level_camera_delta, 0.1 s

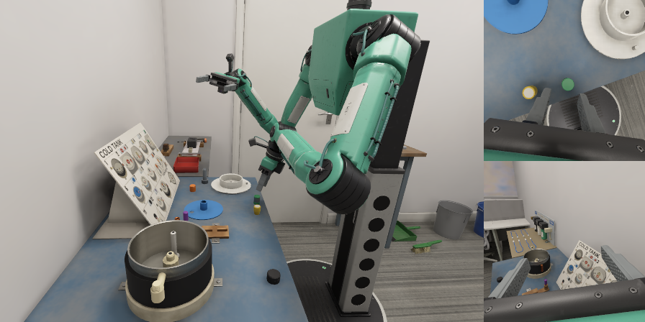R -108 40 994, -41 8 -91, -90 -21 38, 110. L 91 388 867, -27 96 11, 41 2 91, 42. Base. Camera 471, 1 32 95, 100 -4 0

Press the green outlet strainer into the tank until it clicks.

R500500500 L500516507500500500500 B500500500
